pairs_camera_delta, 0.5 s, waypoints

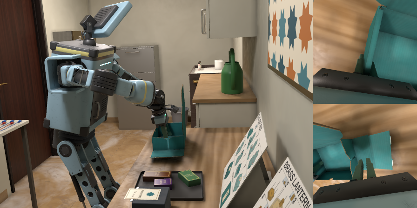R 45 151 1637, 25 89 39, -8 42 -90, 10. L 81 173 1971, 43 89 15, -12 22 -97, 9. Base. Camera 612, -6 -98 -21

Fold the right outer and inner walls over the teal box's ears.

R: position x=-17 y=+81 z=-85 rotation rx=+15.5 ry=-4.9 rz=+6.8 grip=-10 | L: position x=-1 y=+4 z=+2 rotation rx=+0.2 ry=+0.0 rz=-0.2 grip=-9 | base forward=+0 left=+0 turn_left=+0.0
